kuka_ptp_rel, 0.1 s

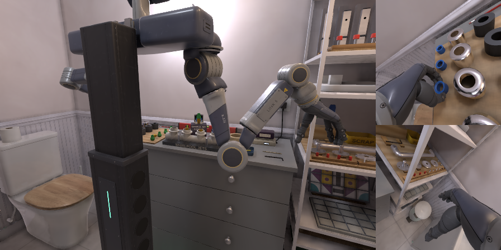R joints 103 29 -30 118 22 -105 1, 209 -564 189, 0 1 -100, 50 -87 -1, 96, tips 15 -12 123, 21 106 124, 4 106 125, -13 107 122, -28 104 102. L joints 90 83 -119 75 71 -25 27, 430 585 35, 0 0 -100, -90 -44 0, 29, tips 15 -25 124, 24 -68 125, 6 -69 125, -10 -41 64, -21 -39 58. Torso joints 679. Base. Camera -524 -485 388, 85 47 -24, 48 -88 -1

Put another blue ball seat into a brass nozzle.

L: PTP_REL {A1 0.77, A2 1.48, A3 0.87, A4 1.67, A5 2.70, A6 -0.83, A7 -3.08}
L: GRIP(14.0)
L: SET_ring({ring_x 0.0, ring_y 0.0, ring_z -1.8})
L: SET_little({little_x 0.8, little_y 0.0, little_z -1.2})
